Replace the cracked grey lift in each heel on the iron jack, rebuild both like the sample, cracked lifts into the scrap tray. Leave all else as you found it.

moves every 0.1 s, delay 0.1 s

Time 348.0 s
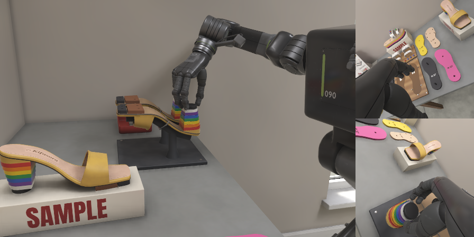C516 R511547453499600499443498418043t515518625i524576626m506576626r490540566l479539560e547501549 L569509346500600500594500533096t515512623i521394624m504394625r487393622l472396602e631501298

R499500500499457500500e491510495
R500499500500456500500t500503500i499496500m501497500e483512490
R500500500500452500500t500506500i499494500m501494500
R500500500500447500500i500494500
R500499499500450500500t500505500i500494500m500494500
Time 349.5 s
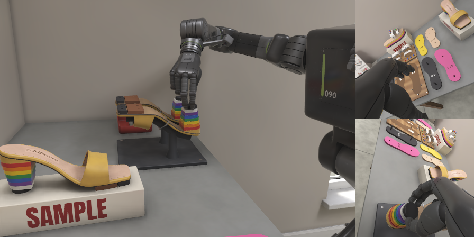C516 R511547453500600498468498405028t514525624i524568626m506568625r490540562l479539556e546506549 L569509346500600500594500533096t515512623i521394624m504394625r487393622l472396602e631501298

R500499500500546500500
R500499500500548500500i499492498r500501497l500501498
R500499500500550500500
R500499499500553500500
R501499499500555500500r499501499l500501499e464472449
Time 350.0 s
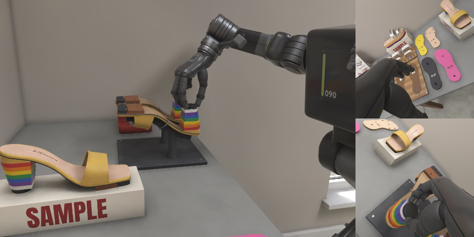C516 R511547453498600499409498459028t515525624i524568626m506568625r491540558l479540553e540499543 L569509346500600500594500533096t515512623i521394624m504394625r487393622l472396602e631501298

R501499499500557500500e467469442
R501499499500557500500t501509498i499495499m500496499r500501499e476462440
R501499500501550500500t500503500i500498500m500499500r501500500e488459446
R501499500501537500500t501499500i500501500m500501500l500499501e499462459
R500499501500509500500t501499500i500501500
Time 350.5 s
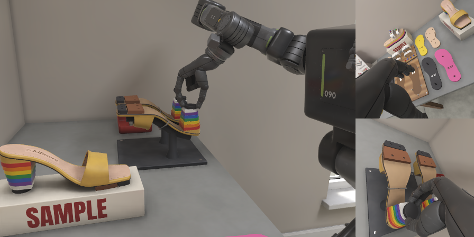C516 R511547453498600501417497556030t514524625i525568626m506569626r491541557l478541552e527479512 L569509346500600500594500533096t515512623i521394624m504394625r487393622l472396602e631501298

R500499501500481499500t501498500i500502500m500501500e509496516
R501499502500459499500t500498500i500502500m500501500
R501499502500448500500t500495500i500507500m500505500r500499502l501500501
R501500502499444500500m500506500r499499502l500500503
R500499501499444500500m500504500r499499505
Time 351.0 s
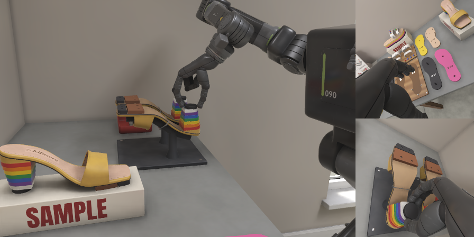C516 R511547453498600501400498508039t515520625i525574626m506573626r491540558l479540553e535486532 L569509346500600500594500533096t515512623i521394624m504394625r487393622l472396602e631501298

R500499501500447500500
R500499501500450500500i499500500l500500502
R500499500499453500500r500500502
R500499500498455500500r500500502
R500499500499456500500r500500502l501500502e508509508
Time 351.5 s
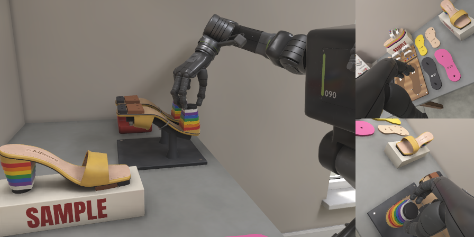C516 R511547453499600499432499427043t515518625i524576626m506576626r490540563l478540557e546501549 L569509346500600500594500533096t515512623i521394624m504394625r487393622l472396602e631501298

R499499500499456500500r500500502
R499499500500457500500e491506495
R499500500500456500500r500501501l500499501e483512490
R500500500500450500500
R500500500500446500500t500503500i500495500m500496500l500499501
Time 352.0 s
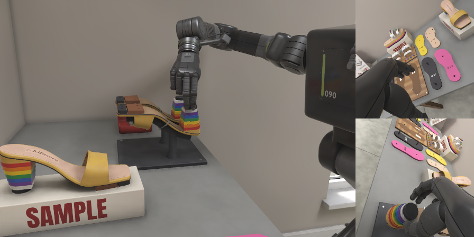C516 R511547453500600499494499400043t515518625i524576626m506576626r490540565l479540559e543504547 L569509346500600500594500533096t515512623i521394624m504394625r487393622l472396602e631501298

R500498499499450500500t500506500i500493500m500494500
R501499499499462500500i500492500m500494500
R501499500500478500500t500505499i500492499m500494499
R501499501500491500500t500501499i500492499m500494499
Rt500499500i500497500m500494500
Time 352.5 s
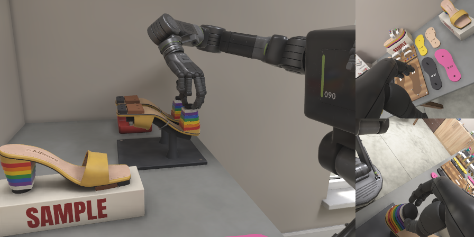C516 R511547453502600498564498423030t515523624i524568626m506568625r490540566l478539559e531505535 L569509346500600500594500533096t515512623i521394624m504394625r487393622l472396602e630501298

Rt500503500i499497499m500499500
R500500501501503500500t501509499i499495499m500498499r500500499l501501499
R500500501501514500500t501513498i499493498m500496498r500500497l501500497
R500500501500528501500t501511498i499494498m500496498l501500497
R501499502500542501500t501510498r500500497l501500497e526500528
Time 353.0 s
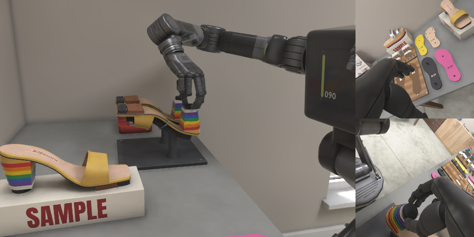C516 R511547453502600499554498416029t515524624i524567626m506567626r490540564l479539558e534505539 L569509346500600500594500533096t515512623i521394624m504394625r487393622l472396602e630501298

R501499502500551500500t501511497i499493498r500500497l501500498
R501499501499551500500m500495498l500500498
R500499500499547500500t502510498i499492498m500494498r500500497l500500498
R500499500500546500500l500500498
R501499500500545501500t503510498r500501497l500501498
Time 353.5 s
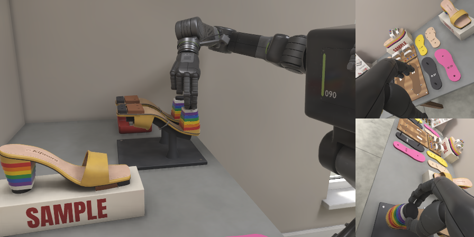C516 R511547453500600498473498404028t514524624i524567626m507568625r490540560l479539554e545506549 L569509346500600500594500533096t515512623i521394624m504394625r487393622l472396602e631501298

R501499500500546501500e499491497
R501499500500547500500
R501499500500548500500t503510498m499494498r499501499l500501499
R501499500500550500500
R501499500500553500500
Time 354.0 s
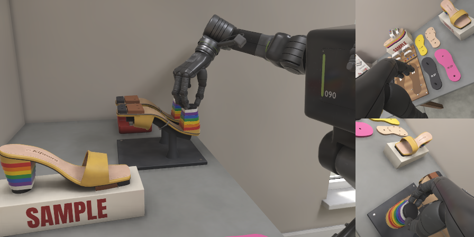C516 R511547453498600499415498447028t514524624i524567626m507568625r490541557l479540552e542501546 L569509346500600500594500533096t515512623i521394624m504394625r487393622l472396602e631501298

R501499500501556500500r500501499l500501499e463471448
R501499500501558499500
R501499499501555499500t502507499i499495499m500496499e477464440
R501499499501547500500t500502500i500499500m500499500l500499501e491457447
R501498500501532500500t500499500i500501500m500501500r500499501e501462463
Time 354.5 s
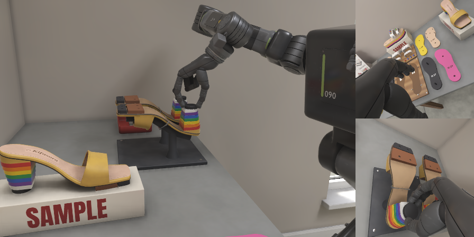C516 R510547453498600500412499547029t514524624i524567626m506568625r490542556l478542551e527483516 L569509346500600500594500533096t515512623i521394624m504394625r487393622l472396602e631501298

R501499501501503500500t501499500i500502500m500501500
R501499501501476499500t501498500i500502500m500502500
R501500502500456499500t501497500i500503500
R501500502500447500500t500495500i500507500m500506500r500500502l501500501
R501499502500443500500m500505499r500500504l500500503
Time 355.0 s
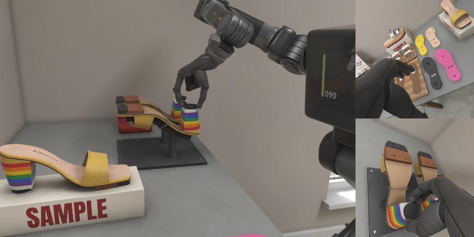C516 R511547453499600500403499524035t515521624i524571626m506571626r490541557l478541552e532484527 L569509346500600500594500533096t515512623i521394624m504394625r487393622l472396602e631501298

R501499502500444500500t500498500r500499503l501499503
R500499501499448500500m500501500r500498504l501497504e532532546
R500500501499451500500r500498503l501498503
R500499500499453500500r500499503
R500499500499456500500i499500500r500500502l500500502
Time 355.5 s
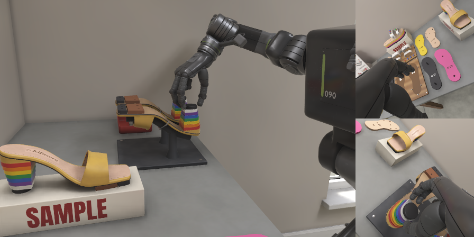C516 R511547453499600499418499443043t515518624i524576626m506576625r490539563l479538557e544497546 L569509346500600500594500533096t515512623i521394624m504394625r487393622l472396602e631501298

R499499500499456500500
R499500500500456500500r500501501
R499500500500457500500r500501501l500501501
R500499500500455501500t500504500i500495500m500496500r500501501e483507489
R500499500499451500500t500505500i500494500m500495500
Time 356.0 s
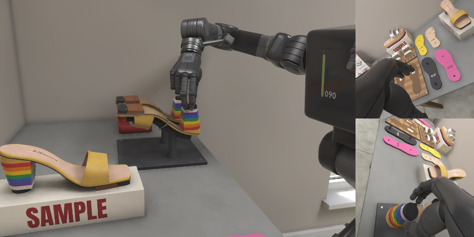C516 R511547453500600499482499402043t515518624i523576626m506576625r490540565l478538559e545503548 L569509346500600500594500533096t515512623i521394624m504394625r487393622l472396602e631501298

R501500500500448500500i500493500m500495500
R500499499500453500500t500504500i500493500m500495500l501500500
R500499499500466500500t500504500i500493500m500495500
R500499500500495500500t500499500i500498499m500495500
R501500501500522500500m500494500e514499516
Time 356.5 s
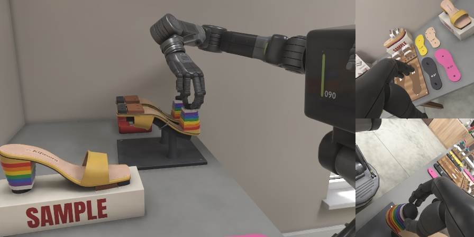C516 R510547453501600499559498419030t515523625i524568626m506568626r490540566l479539559e533505537 L569509346500600500594500533096t515512623i521394624m504394625r487393622l472396602e631501298

R501500502500542501500t500505499i500494499m500499499
R501499502500551501500t501511498i499492499m500498498r500500498l500500498
R501499502499551500500t501514497i499491498m500495497r500500497
R500499501499548500500t502512498m500492497r500500497l501500497
R500499500500546500500t503511498r500500497e514495510
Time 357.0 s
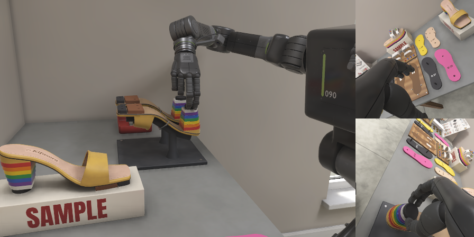C516 R511547453500600498496498400028t514524624i524567626m506568625r490540564l479539558e543505547 L569509346500600500594500533096t515512623i521394624m504394625r487393622l472396602e631501298

R500499500500547501500r500500497l501501498
R500499501500546501500t504511498m500493498r500500497l500500498
R501499501500547501500
R500499500500548500500r500501497l500500498
R500499500500550500500
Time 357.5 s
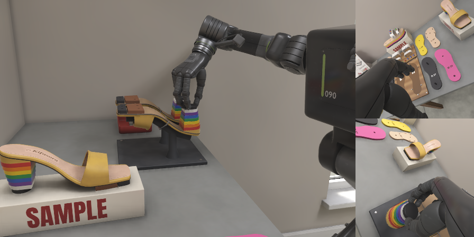C516 R511547453499600499419498441028t514525624i525567626m506568626r490540560l479539554e542500545 L569509346500600500594500533096t515512623i521394624m504394625r487393622l472396602e631501298

R501499500500553500500
R501499500500556501500r499501498l500501498e465470447
R501499500501557500500
R501499500501555500500e479462441
R501499500501547500500t505512497r500501499l500501499e492458448
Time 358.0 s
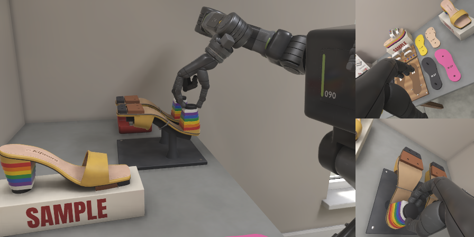C516 R510547453498600500403498523028t513524624i525566626m507568626r490542557l478540552e529490526 L569509346500600500594500533096t515512623i521394624m504394625r487393622l472396602e631501298

R502499502501535500500e501463463
R502499502500518500500
R502499502
Rt501510498m499491496r500501500
hold
